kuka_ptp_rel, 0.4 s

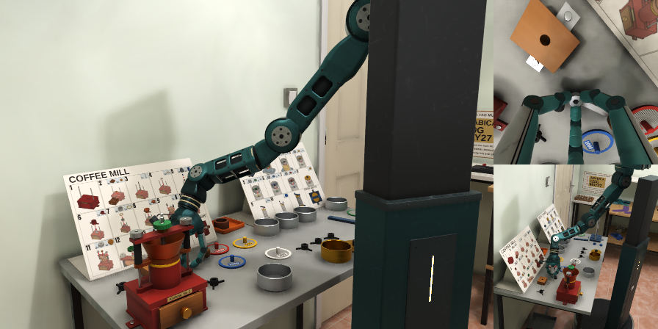R joints -60 31 39 43 -59 94, 258 437 19, 0 0 -100, 59 -81 0, 16, tips 0 -16 152, 14 8 152, -14 8 152. Torso joints 795. Base. Camera -766 576 481, 94 -29 -18, -30 -95 -2

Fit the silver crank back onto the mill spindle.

PTP_REL {A1 -0.57, A2 -4.27, A3 17.30, A4 -4.17, A5 -9.57, A6 9.87}
GRIP(0.9)
SET_thumb({thumb_x 0.0, thumb_y 1.1, thumb_z -0.9})
SET_index({index_x -1.7, index_y -0.4, index_z -1.8})
SET_middle({middle_x 1.7, middle_y -1.4, middle_z -1.7})
